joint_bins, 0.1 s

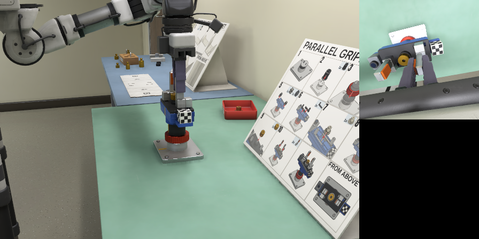R joints 1 105 81 101 73 96 88, 534 -394 174, 0 0 -100, -20 -98 0, 14. Torso joints 567. Base. Camera 178 -1156 367, 40 86 -31, 90 -43 -2

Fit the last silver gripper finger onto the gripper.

128 127 129 128 129 127 128 0 128 128 128 128
